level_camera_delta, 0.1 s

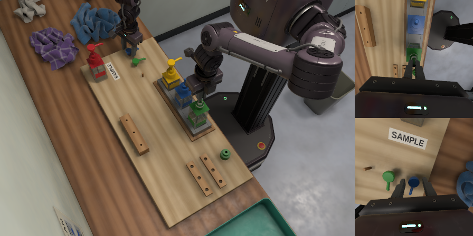R -175 1102 930, -10 99 -5, -77 -4 64, 46. L 112 931 590, 0 100 -1, 86 0 50, 6. Base. Camera 1168, 3 88 48, 100 -3 0

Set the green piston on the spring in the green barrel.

R500500500500500500472 L500501500500500500511 B500500500
